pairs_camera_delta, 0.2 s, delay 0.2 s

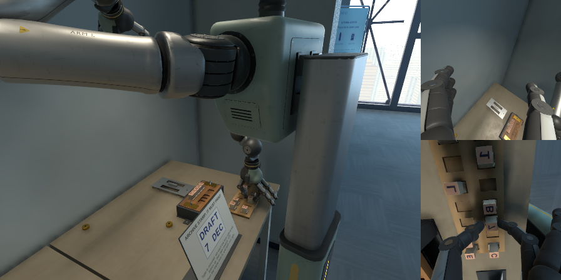R 174 245 1008, 3 93 37, 88 14 -45, 23, tips 0 -21 145, 23 102 129, 0 19 147, -23 102 129. L -273 -328 750, -13 7 99, 99 -7 13, 126, tips 0 76 145, 23 -74 147, 0 -74 147, -23 -74 147. Base. Camera 1423, -3 -93 -37

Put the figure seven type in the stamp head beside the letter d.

R: position x=+0 y=+2 z=+0 rotation rx=+0.0 ry=+0.0 rz=+0.1 grip=-9 thumb thumb_x=+0 thumb_y=+4 thumb_z=+0 index index_x=+0 index_y=+1 index_z=+0 middle middle_x=+0 middle_y=-5 middle_z=+0 ring ring_x=+0 ring_y=+1 ring_z=+0 | L: position x=+0 y=+0 z=+0 rotation rx=+0.0 ry=+0.0 rz=+0.1
